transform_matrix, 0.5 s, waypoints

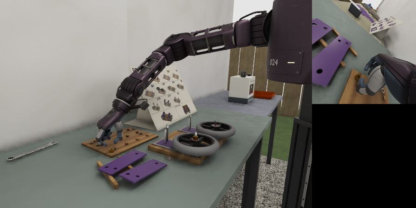R 577 -156 32, 0 -1 -100, 85 52 0, 13, tips 14 21 91, 14 58 92, 6 36 62, -8 33 56, -18 32 50. Base. Camera 542 510 307, -16 -96 -21, -99 16 1
matrix: -0.523 0.853 0.001 0.577 0.853 0.523 -0.006 -0.156 -0.005 -0.002 -1.000 0.032; gripper: 0.013; thumb: 0.014 0.021 0.091; index: 0.014 0.058 0.092; middle: 0.006 0.036 0.062; ring: -0.008 0.033 0.056; little: -0.018 0.032 0.050
base: 0.000 0.000 0.000

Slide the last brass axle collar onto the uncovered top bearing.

matrix: -0.528 0.850 -0.001 0.577 0.850 0.528 -0.001 -0.156 0.000 -0.001 -1.000 0.008; gripper: 0.012; thumb: 0.014 0.022 0.091; ring: -0.009 0.033 0.056; little: -0.018 0.033 0.049
